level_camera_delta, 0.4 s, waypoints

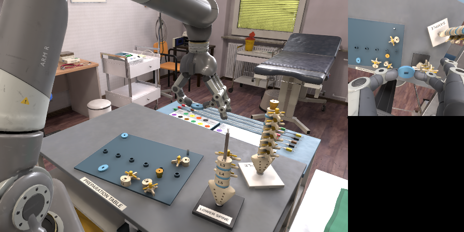R 79 318 740, 3 100 -1, 92 -3 -39, 36, tips 0 -30 159, 30 95 176, 0 29 160, -30 95 176. Base. Camera 1405, 0 43 90, 100 -1 0

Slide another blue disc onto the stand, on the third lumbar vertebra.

R575497364499512501485t500512495i500500500m500482492r500500500 B500500500
